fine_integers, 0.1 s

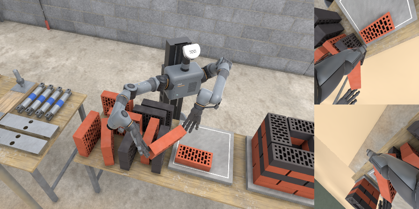R 650 -467 467, 61 79 1, 16 -11 -98, 27, tips 58 103 74, 33 140 100, 6 153 101, -22 148 93. L 616 -206 431, 77 -54 -34, 45 7 89, 28, tips 58 -103 74, 33 -143 97, 6 -153 101, -22 -148 93. Base. Camera 1266 -706 1455, -64 26 -72, 33 94 5
64994,-46743,46706,-15628,3645,-6650,2709,5805,10296,7364,3291,13964,10049,560,15347,10104,-2226,14756,9273,61616,-20588,43138,15626,11588,4266,2822,5791,-10312,7423,3332,-14278,9668,560,-15289,10143,-2226,-14751,9271,0,0,0

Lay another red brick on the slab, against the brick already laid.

64759,-44997,47840,-14593,4262,-6190,2727,5816,10294,7361,3295,14294,9615,560,15345,10108,-1875,11650,11789,61878,-21581,44447,14244,12403,4258,2813,5827,-10286,7358,3302,-14244,9670,560,-15336,10077,-1831,-11644,11813,-263,-8,733
